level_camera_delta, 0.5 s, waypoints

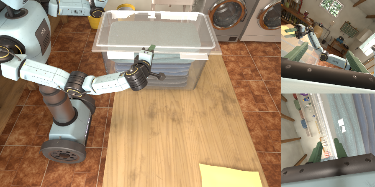R 57 565 699, 33 14 94, -7 99 -12, 35. L -180 394 918, 5 7 -100, -94 -34 -7, 110. Camera 1732, 1 78 63, 100 -1 0

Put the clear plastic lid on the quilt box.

R521492467468522516475 L500500500
